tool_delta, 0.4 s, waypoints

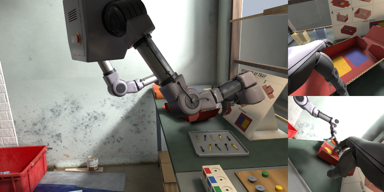R 335 340 1012, -21 85 49, -33 -53 78, 66, tips 15 4 124, 24 86 126, 5 84 125, -11 40 66, -27 37 60. L 214 401 1289, 11 89 -44, -97 1 -23, 96, tips 15 38 106, 29 -132 104, 5 -133 105, -19 -133 101, -45 -127 79. Base. Camera 450, -1 25 97, 100 5 0

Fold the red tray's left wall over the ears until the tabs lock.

R500493505500499502475t500514500i499489500m500489500r500500500l500500500 L497507514500504502500t492494504i500500500m500500501r500500500l500502502 B500500500
